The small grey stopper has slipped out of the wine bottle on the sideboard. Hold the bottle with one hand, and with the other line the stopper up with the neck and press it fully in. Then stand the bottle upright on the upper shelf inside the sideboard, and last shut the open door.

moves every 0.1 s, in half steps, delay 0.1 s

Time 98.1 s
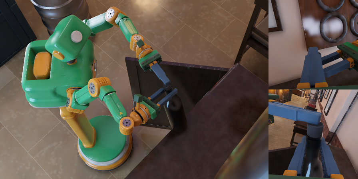C565 R517811396571517568570477432027e447808397 L511798392548483414413506450000e459821487

hold
hold
hold
hold
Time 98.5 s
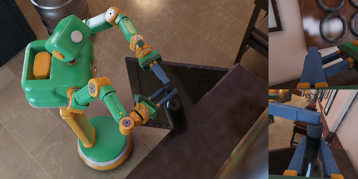C565 R517811396571517568570477432027e447808397 L511798392548483414413506450000e459821487

hold
hold
L508530493
hold
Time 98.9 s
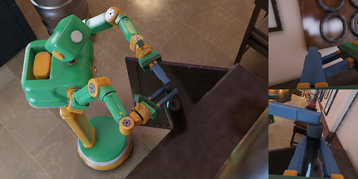C565 R517811396572517568570477432027e447808397 L511798392548483414413506450000e459821487

hold
hold
hold
hold
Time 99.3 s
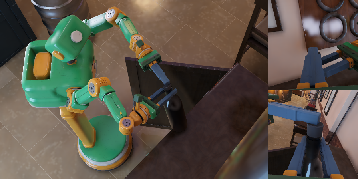C565 R517811396572517568570477432027e447808397 L511798392548483414413506451000e460822487

hold
L512530491
hold
hold
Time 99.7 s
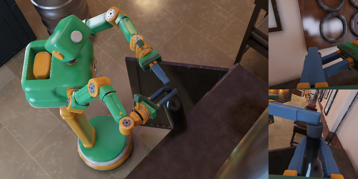C565 R517811396572517568570477432027e447808397 L511798392548482414413506451000e460822487

L509532492
hold
hold
hold
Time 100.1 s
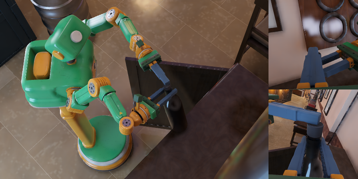C565 R517811396572517568570476432027e447808397 L511798392548482414413506450000e460822487

hold
hold
hold
hold
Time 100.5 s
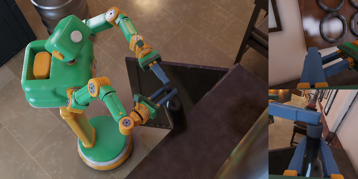C565 R517811396572517568570476432027e447808397 L511798392548482414413506451000e460822487

hold
hold
hold
hold
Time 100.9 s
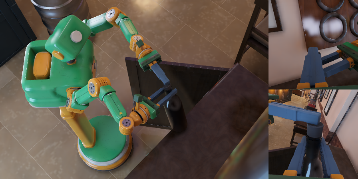C565 R517811396572517568570477432027e447808397 L511798392548482414413506451000e460822487

hold
hold
hold
L511524493
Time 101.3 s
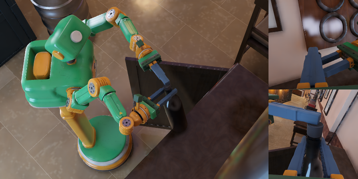C565 R517811396572517568570477432027e447808397 L511798392548482414413506451000e460822487

L508518496
L505510497
L500506500
L497502500
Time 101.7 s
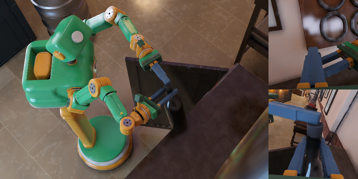C565 R518811396571517568570477432027e447808397 L511797391548485414413506450000e458819487

L496498505
hold
hold
hold
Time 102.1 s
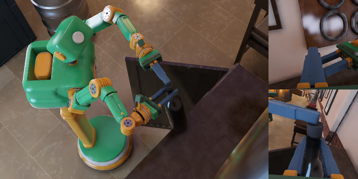C565 R518811396571517568570478432027e447808397 L512797392549487414413506450000e455816487

hold
L491498511
L487496520
L482496539499498502500
